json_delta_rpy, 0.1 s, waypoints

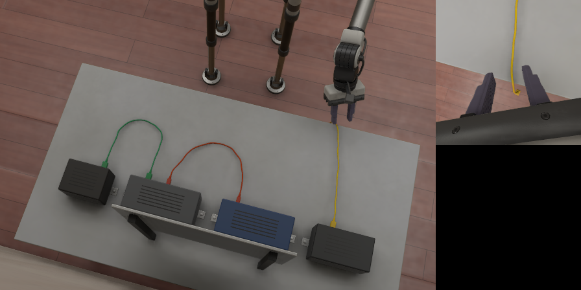R 612 338 74, 51 17 -84, 35 -94 3, 40. Base. Camera 1203 46 1509, -30 -5 -95, -15 99 -1

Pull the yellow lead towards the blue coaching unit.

{"arm": {"position": {"x": 8.3, "y": 1.5, "z": -18.3}, "rotation": {"roll": 0.2, "pitch": -0.7, "yaw": -9.0}, "grip": 0.34}, "base": {"forward": 0.4, "left": 0.7, "turn_left": 0.0}}
